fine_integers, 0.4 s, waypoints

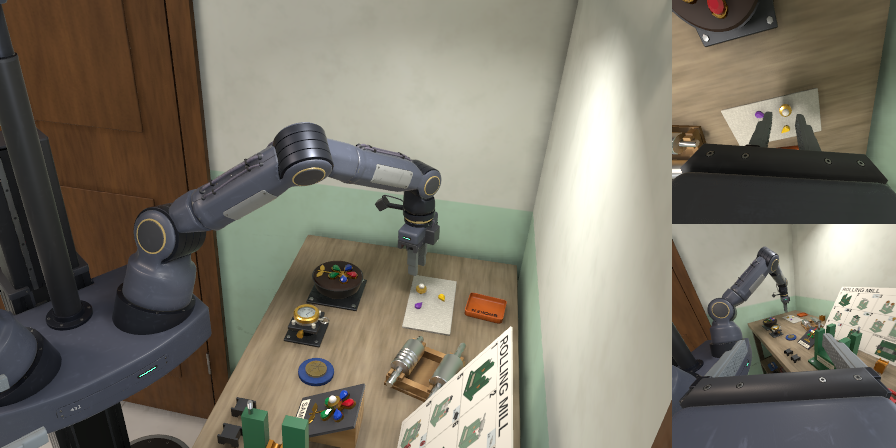R 382 -184 277, -7 100 -7, 100 7 -1, 110. L 328 663 86, 3 6 -100, -28 96 5, 33. Camera 1036 -245 876, -63 58 -52, 67 74 2
38176,-18395,27694,-12162,-12833,-11179,11000,32786,66301,8560,-4327,30769,855,3305

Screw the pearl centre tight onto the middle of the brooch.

38091,-18487,27699,-12147,-12830,-11192,11000,33946,67259,5723,-4936,30977,-15,3305
